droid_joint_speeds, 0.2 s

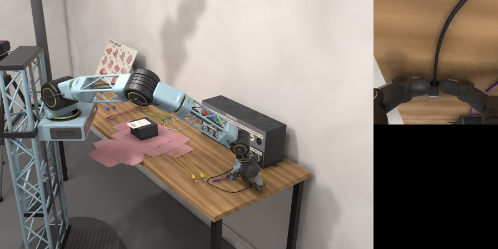R joints 38 71 37 68 -21 39 -138, 925 -200 6, 27 27 -93, -61 79 5, 11, tips 0 -20 158, 30 124 158, 0 14 160, -30 121 159. Torso joints 537. Base. Camera 612 -1929 1112, 1 91 -42, 100 -1 0

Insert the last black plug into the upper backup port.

[0.00, -0.01, 0.00, 0.00, 0.00, 0.00, 0.00, 1.00, 0.000, 0.000, 0.000, 0.000, -0.007, 0.007, 0.000, -0.005, -0.002, 0.000, -0.009, 0.007, 0.000, 0.000, 0.000, 0.00]
